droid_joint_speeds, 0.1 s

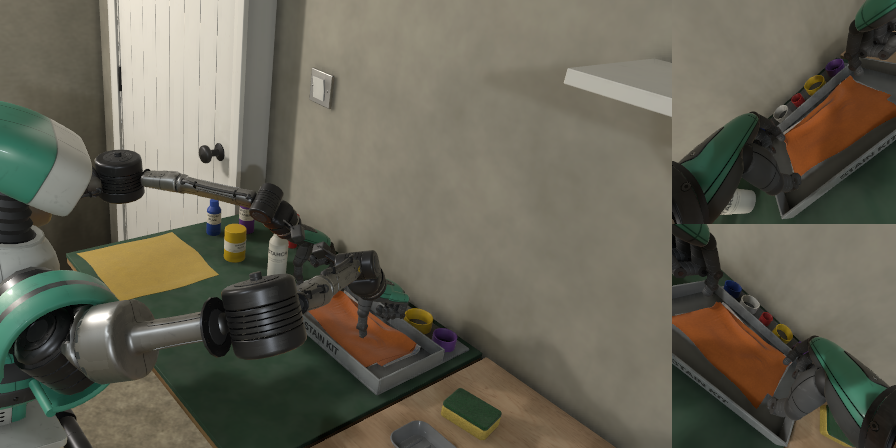R joints -46 133 44 90 94 -36 34, 643 -244 102, 6 5 -100, 99 15 7, 37, tips 15 11 124, 15 83 125, 7 43 74, -10 40 66, -22 39 59. L joints 102 14 -89 75 59 -66 59, 642 -52 106, 7 -5 -100, -98 17 -8, 37, tips 15 -11 124, 15 -82 125, 6 -43 74, -10 -40 66, -22 -40 58. Torso joints 224. Base. Camera -171 -977 850, 61 66 -44, 77 -63 11

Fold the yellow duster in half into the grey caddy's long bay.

[0.40, -0.28, -0.12, 0.55, -0.07, -0.32, 0.18, 0.62, 0.000, 0.000, 0.000, 0.000, 0.000, 0.000, 0.000, 0.000, 0.000, 0.000, 0.000, 0.000, 0.000, 0.000, 0.000, 0.06, 0.23, 0.12, 0.61, 0.11, -0.37, 0.26, 0.62, 0.000, 0.000, 0.000, 0.000, 0.000, 0.000, 0.000, 0.000, 0.000, 0.000, 0.000, 0.000, 0.000, 0.000, 0.000, -0.001, 0.000, 0.000, 0.00]
